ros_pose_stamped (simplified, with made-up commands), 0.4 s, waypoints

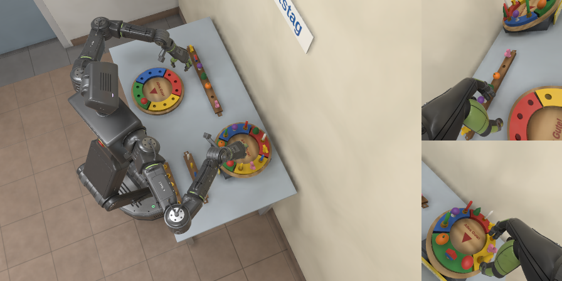R 352 -431 234, 5 -1 -100, 99 -15 5, 60, tips 15 9 125, 24 84 126, 6 84 125, -10 40 66, -21 39 60. L 490 127 159, -10 10 -99, -63 76 14, 48, tips 15 -15 124, 24 -78 125, 6 -78 125, -10 -40 66, -21 -39 59. Base. Camera -72 -722 1712, 24 26 -93, 74 -67 1
right_pose: {position: {x: 0.3517, y: -0.4313, z: 0.2342}, orientation: {x: 0.759, y: 0.650, z: 0.016, w: 0.020}}
right_gripper: {position: 0.0600}
right_thumb: {thumb_x: 0.0148, thumb_y: 0.0094, thumb_z: 0.1245}
right_index: {index_x: 0.0240, index_y: 0.0845, index_z: 0.1258}
right_middle: {middle_x: 0.0061, middle_y: 0.0842, middle_z: 0.1252}
right_ring: {ring_x: -0.0102, ring_y: 0.0398, ring_z: 0.0657}
right_little: {little_x: -0.0212, little_y: 0.0388, little_z: 0.0599}
left_pose: {position: {x: 0.4900, y: 0.1273, z: 0.1589}, orientation: {x: 0.340, y: -0.938, z: -0.066, w: 0.029}}
left_gripper: {position: 0.0481}
left_thumb: {thumb_x: 0.0154, thumb_y: -0.0152, thumb_z: 0.1242}
left_index: {index_x: 0.0240, index_y: -0.0782, index_z: 0.1252}
left_middle: {middle_x: 0.0061, middle_y: -0.0784, middle_z: 0.1247}
left_ring: {ring_x: -0.0097, ring_y: -0.0403, ring_z: 0.0659}
left_little: {little_x: -0.0212, little_y: -0.0391, little_z: 0.0594}
base: {forward: 0.0000, left: 0.0000, turn_left: 0.000}

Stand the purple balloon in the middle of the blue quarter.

right_pose: {position: {x: 0.3519, y: -0.4313, z: 0.2341}, orientation: {x: 0.759, y: 0.650, z: 0.016, w: 0.020}}
right_gripper: {position: 0.0604}
right_thumb: {thumb_x: 0.0149, thumb_y: 0.0094, thumb_z: 0.1245}
right_index: {index_x: 0.0240, index_y: 0.0846, index_z: 0.1258}
right_middle: {middle_x: 0.0060, middle_y: 0.0849, middle_z: 0.1253}
right_ring: {ring_x: -0.0102, ring_y: 0.0399, ring_z: 0.0650}
right_little: {little_x: -0.0209, little_y: 0.0387, little_z: 0.0599}
left_pose: {position: {x: 0.5820, y: 0.1200, z: 0.1406}, orientation: {x: 0.535, y: -0.837, z: -0.092, w: 0.062}}
left_gripper: {position: 0.0486}
left_thumb: {thumb_x: 0.0154, thumb_y: -0.0144, thumb_z: 0.1242}
left_index: {index_x: 0.0241, index_y: -0.0788, index_z: 0.1252}
left_ring: {ring_x: -0.0098, ring_y: -0.0398, ring_z: 0.0662}
left_little: {little_x: -0.0207, little_y: -0.0392, little_z: 0.0587}
